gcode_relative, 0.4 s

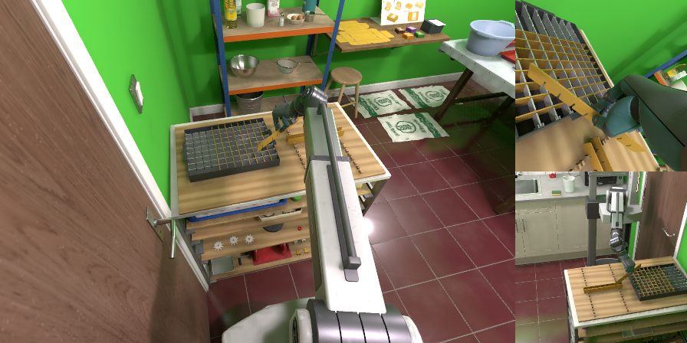R 788 -65 1002, 6 1 -100, 79 61 5, 0, tips 15 41 122, 23 53 121, 7 53 123, -8 29 65, -17 31 57. Base. Head -10 50. Camera 30 158 1673, 63 -11 -77, -17 -99 0

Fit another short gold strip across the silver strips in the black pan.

G91 G1 X3.6 Y86.7 Z0.1 A-1.1 B0.0 C16.3 S0.3
